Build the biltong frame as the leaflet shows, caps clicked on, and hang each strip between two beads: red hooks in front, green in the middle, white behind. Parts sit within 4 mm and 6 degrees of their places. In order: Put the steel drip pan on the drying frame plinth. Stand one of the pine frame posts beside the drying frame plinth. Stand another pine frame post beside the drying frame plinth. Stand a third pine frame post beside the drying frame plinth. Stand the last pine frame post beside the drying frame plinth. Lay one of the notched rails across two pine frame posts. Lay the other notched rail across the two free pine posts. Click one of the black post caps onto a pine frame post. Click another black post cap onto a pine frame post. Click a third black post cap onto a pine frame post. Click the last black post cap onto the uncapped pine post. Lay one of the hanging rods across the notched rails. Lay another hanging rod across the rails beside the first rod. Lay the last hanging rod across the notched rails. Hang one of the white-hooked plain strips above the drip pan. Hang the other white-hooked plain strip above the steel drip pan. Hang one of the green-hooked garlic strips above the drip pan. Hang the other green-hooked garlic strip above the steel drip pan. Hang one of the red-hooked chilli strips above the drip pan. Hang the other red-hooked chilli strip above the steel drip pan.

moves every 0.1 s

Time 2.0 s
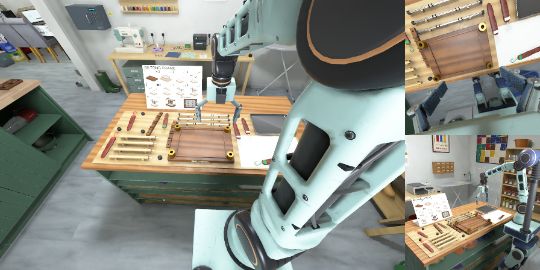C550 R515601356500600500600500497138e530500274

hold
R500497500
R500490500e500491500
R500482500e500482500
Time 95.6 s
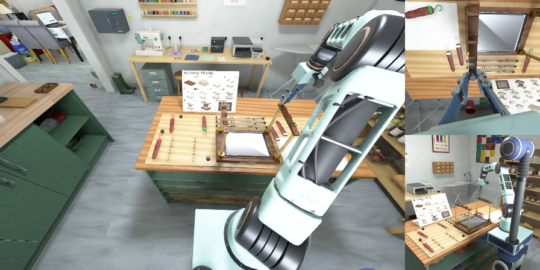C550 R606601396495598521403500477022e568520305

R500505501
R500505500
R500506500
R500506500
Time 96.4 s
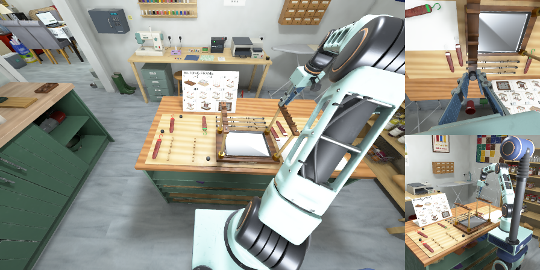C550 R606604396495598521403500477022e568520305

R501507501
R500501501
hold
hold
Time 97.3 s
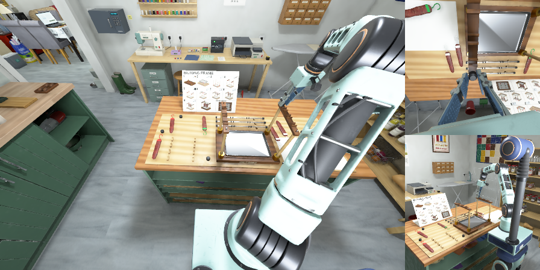C550 R606604396495598521403499477029e568521305

R500500500
hold
R500498500
R500496500
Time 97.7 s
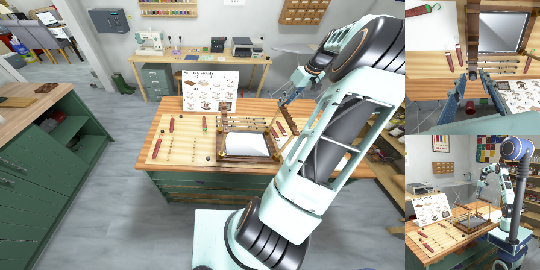C550 R606604396495598521403500477036e568520305

R499492499
R494488499499498499500
R486486501499497499500
R473488506499495499500
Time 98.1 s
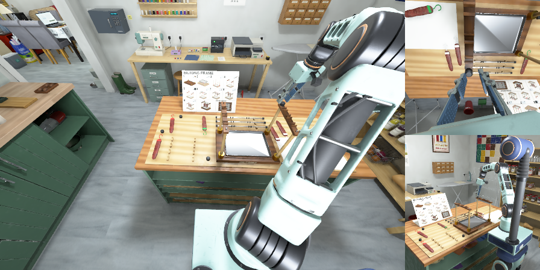C550 R601599396495598520403501474036e566519305

R462492510499494499500
R452499515500494500500
R446506517500494500500
R444510518500495500500
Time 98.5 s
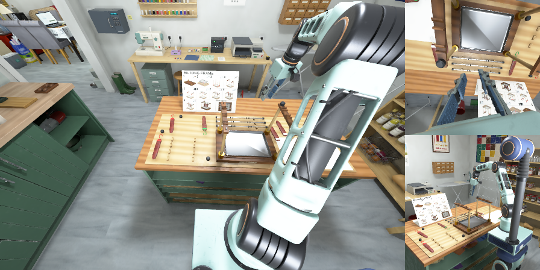C550 R580599402494598519406501465036e559517306

R444512518500495500500
R445515517501495501500e487503509
R446517516501495501500e488504510
R446519516501495501500
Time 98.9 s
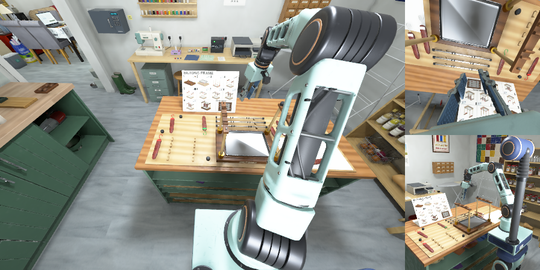C550 R555606410492598519409501458036e551518311

R446520517502496501500
R447522516502496502500
R448522515502495502500
R448523515502495502500
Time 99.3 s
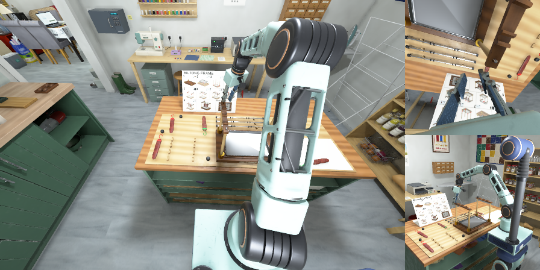C550 R531616416489597520412500452036e544522317

R447524515502495502500
R448525515503495502500e486515516
R448526515503495502500
R449526515503495502500
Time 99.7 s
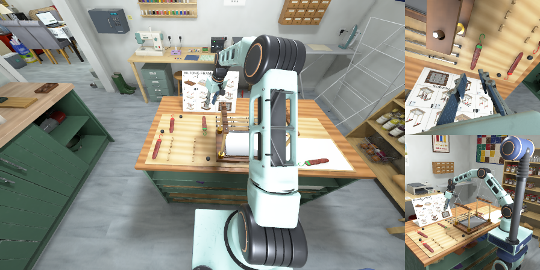C550 R508627423485596522416499445036e536530325

R448526514504495502500
R448527514504495503500
R450527515504495503500
R451529515504495503500
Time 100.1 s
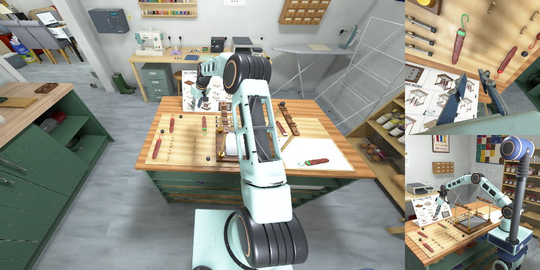C550 R485639429479594525421499439036e527540332

R452530515504495503500
R456532516505496503500e483534515
R461533516505496503500
R469531514504496503500
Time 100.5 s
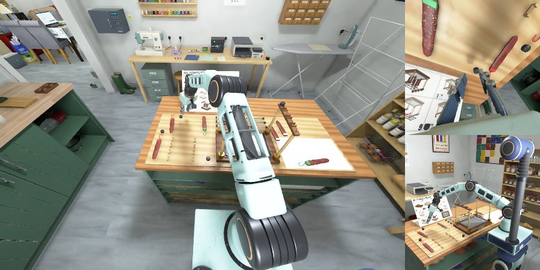C550 R467654435474592529425499434036e518556339

R477526512503496502500
R486518508503498502500
R494511505
hold
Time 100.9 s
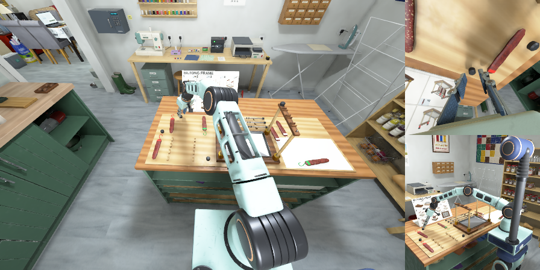C550 R461661438471591531427500432036e514566342

R500501501
hold
hold
R500500500500499500500
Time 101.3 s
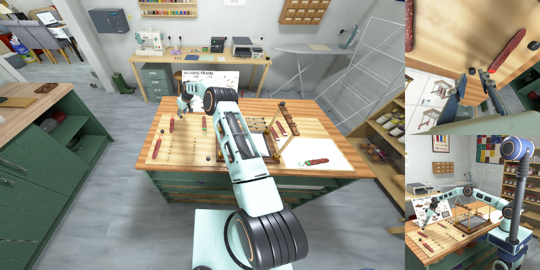C550 R461661439471591531427500432036e514566342

hold
hold
R500502501
R500506502
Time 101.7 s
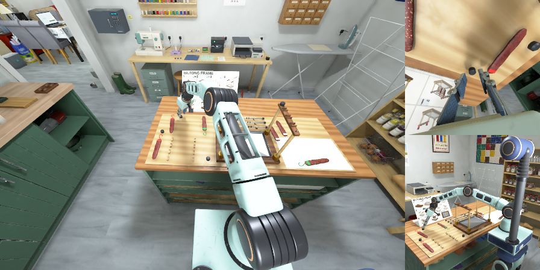C550 R461661439471591531427500431036e514567342

R498511504
R497514505
R496514505
R496512504
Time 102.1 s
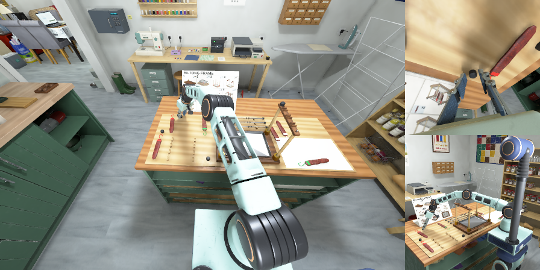C550 R460667441471591530427500431036e513574343

R497508503
R499504502
R500502501
hold
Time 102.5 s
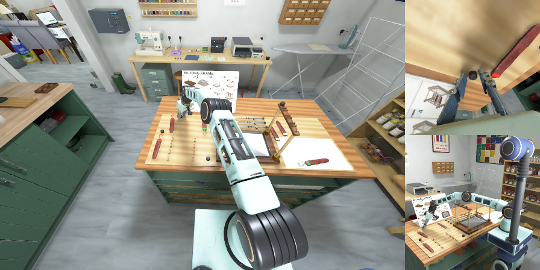C550 R459669441471591530427500431036e512578343

hold
hold
R500499500500500500464
hold
hold
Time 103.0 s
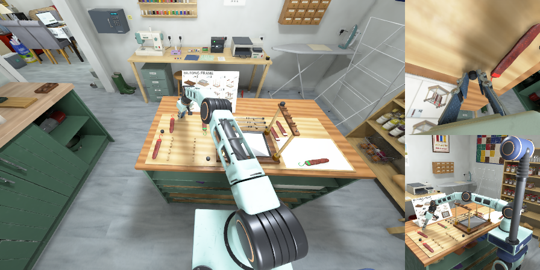C550 R459669442471591530427500431023e512578343

hold
hold
hold
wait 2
R500497500
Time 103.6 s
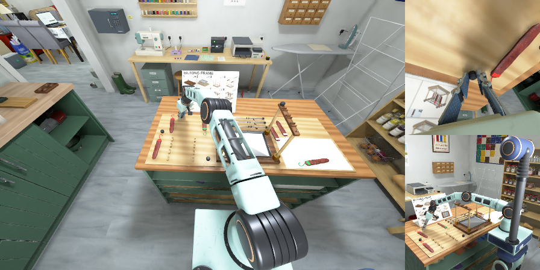C550 R459669442471591530427500431022e512578343

R501492499
R507484496500500501500
R514477491499500502500
R523468485498500503500
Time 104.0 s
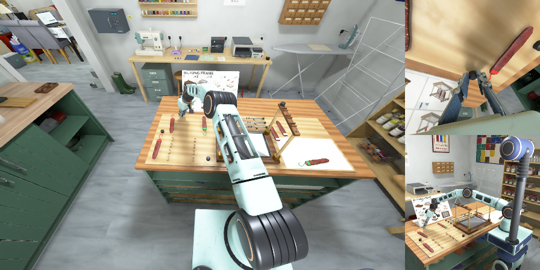C550 R462662440470590531427499431022e515568342

R530463480497499504500
R534458477497499503500
R536456475497500502500e536453481
R535455474497501502500
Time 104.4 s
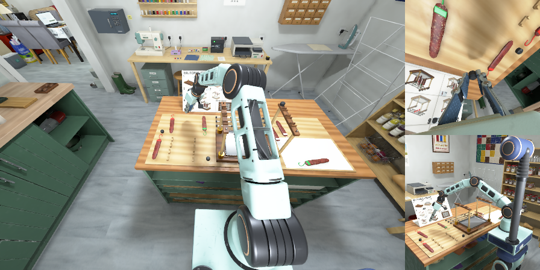C550 R477645430466589529427494431022e530546336

R535455474497502501500
R534454474498502501500
R533454474498502500500
R535455473498503500500
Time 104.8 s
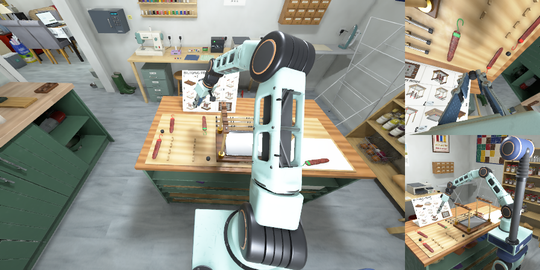C550 R492624419466589528425492434022e541527322

R535456473499504499500
R537458472499505499500e512469461
R539462471499506498500e510472459
R543469471500506498500
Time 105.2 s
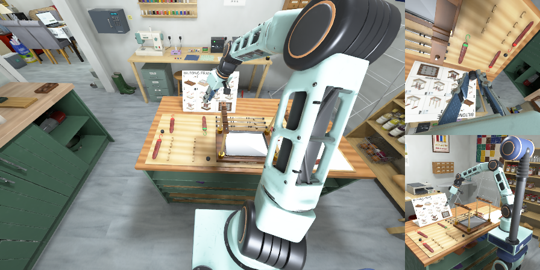C550 R508606406469590531420493440022e546513304

R545475471500507497500
R543482473500508497500
R538489478501507497500
R528496485501506497500
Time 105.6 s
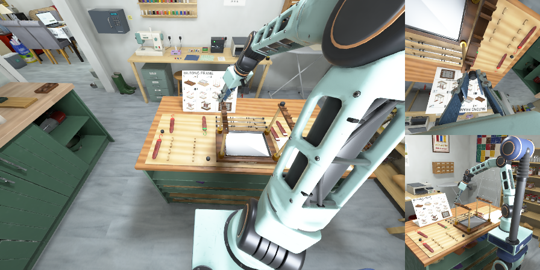C550 R527598395477590536414498449022e546505287

R518499491500504498500
R508500496
hold
hold
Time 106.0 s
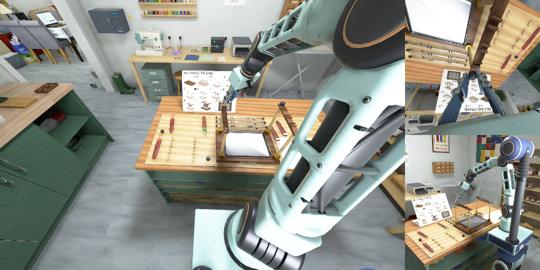C550 R532598392480591537412500452022e545503284

R500500500
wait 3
R500500501
R499501502
R499501503
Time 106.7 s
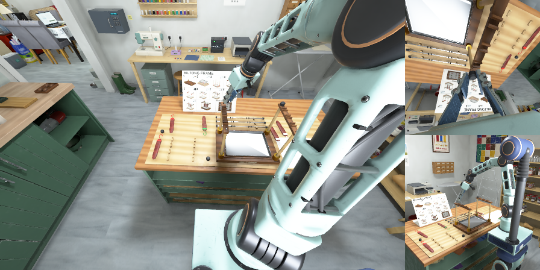C550 R532598393479591537412499452022e545504285

R498501504
R498502504
R498503505
R498502505
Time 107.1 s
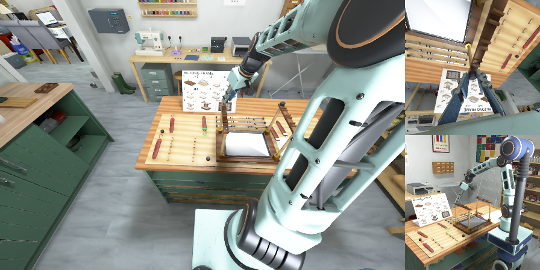C550 R531599395479591537412499452022e546504287

R498502505
R497502505
R497502505
R498502504
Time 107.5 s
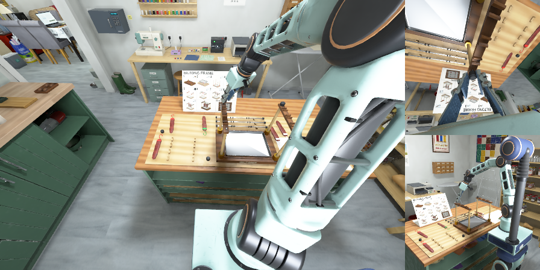C550 R530600397480591537412500452022e546505289

R499503503
R499504502
R500504501
R500504500
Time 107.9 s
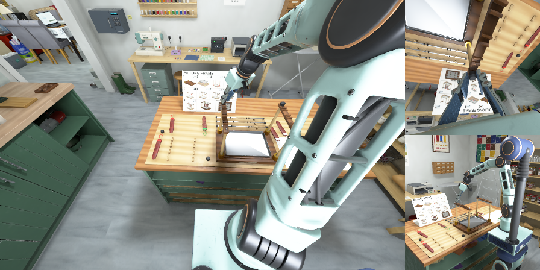C550 R529601398479591537412500452022e546506290

R500505500
R500506500500500499500
R500506500
R500505500
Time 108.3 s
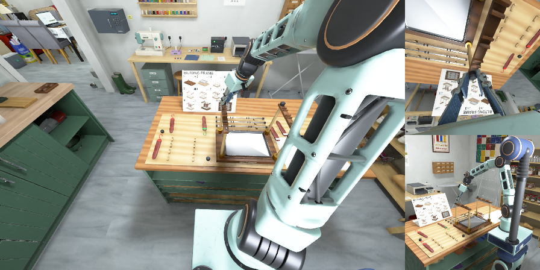C550 R529604398480591537412500452022e546506291

R500505500
R500506500
R500506500
R500500500
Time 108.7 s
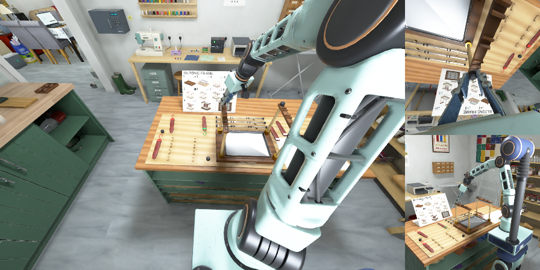C550 R529604398480591537412500452022e546506292

hold
hold
hold
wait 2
R500501500500500500514
